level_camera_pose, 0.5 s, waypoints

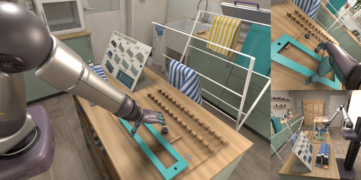R 47 565 489, 3 100 2, 84 -3 53, 96, tips 15 -24 117, 21 117 118, 4 117 119, -13 118 114, -28 115 94. Base. Camera 639, 0 59 81, 100 0 0
R512641372503600502584497553096t500500500i500500500m500500500r500500500l500500500 B500500500

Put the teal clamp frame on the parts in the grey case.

R515646369503600502584496554096i500499500m500499500
